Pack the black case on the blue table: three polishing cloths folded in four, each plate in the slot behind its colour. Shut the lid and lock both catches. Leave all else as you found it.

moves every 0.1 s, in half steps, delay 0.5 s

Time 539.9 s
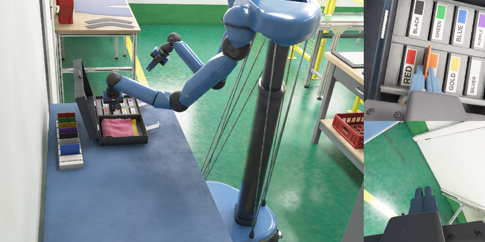C530 R473739810443582507419443511005e567731772 L434759725490589544598500522006e516715674

hold
hold
L500502500500500500513
hold
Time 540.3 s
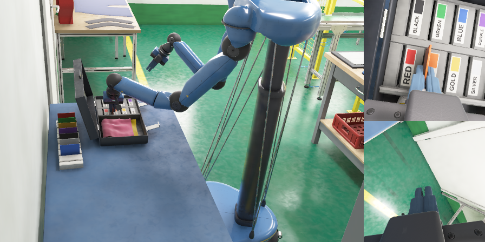C530 R473739810443582507419443511005e567731772 L434760725490589544598500522006e516715674

hold
hold
hold
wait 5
L502494498
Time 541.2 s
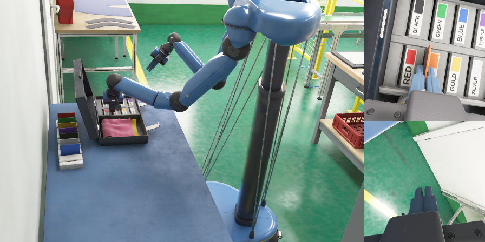C530 R473739810443582507419443511005e567731772 L434760725490589544598500522009e516715674

L501488496
L501476492
L502464488
L506454481
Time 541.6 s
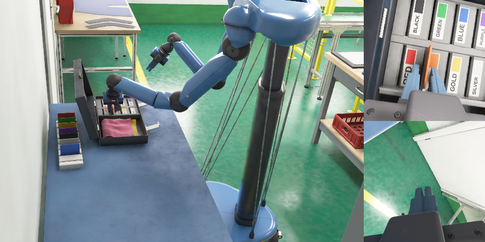C530 R473739810443582507419443511005e567731772 L434761725490589544598500522019e516715674

L507444477
L505452479
L501476490
hold
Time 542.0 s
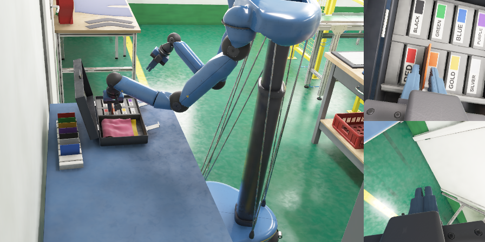C530 R473739810443582507419443511005e567731772 L435757724490589544598500522019e516716674

hold
hold
L502496482500494500500
L501490460502486500500
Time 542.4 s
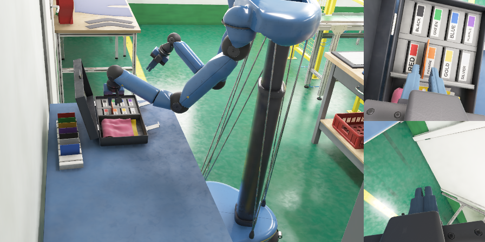C530 R473739810443582507419443511005e567731772 L436747719490589544598500522019e516716672

L500486437502478502500
L499484426502474502500
L498484420504472501500
L498484418504472501500
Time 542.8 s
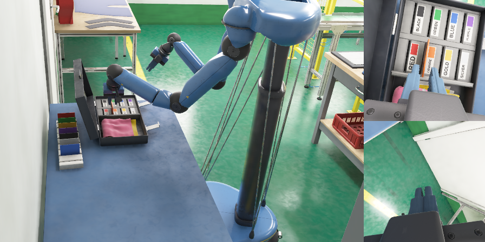C530 R473739810443582507419443511005e567731772 L435747719490589544598500522019e515716672

L500484419502472502500
L500484419502472502500
L498486424502470502500
L501490427502470500500
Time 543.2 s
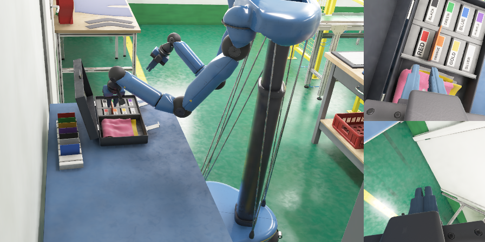C530 R473739810443582507419443511005e567731772 L435744707483589543593500537019e519719667

L501492429500468500500
L502494433500468500500
L502496435500468500500
L502496433498466500500
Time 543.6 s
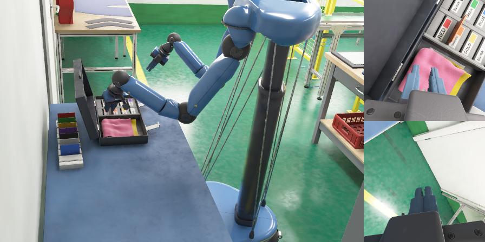C530 R473739810443582507419443511005e567731772 L435740688472587541583500556019e524722660

L502496433498466500500
L504496433500468500500
L504496433500468500500
L502496433500466500500
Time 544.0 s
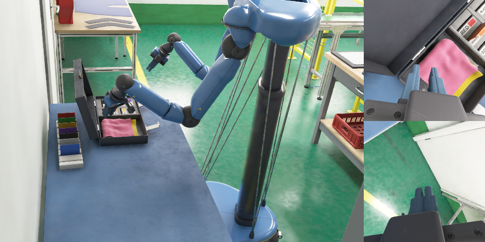C530 R473739810443582507419443511005e567731772 L435738672463586534567500575019e528724656

L500496436500466500500
L496498440500468500500
L482502452498468500500
L467506464498468500500
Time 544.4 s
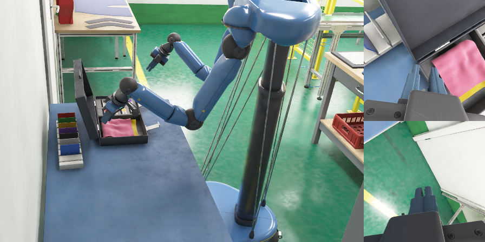C530 R473739810443582507419443511005e567731772 L436737657455586523545500589019e531725653

L462506469500466500500
L462506469500466500500
L460508471500468500500
L457514475500472500500
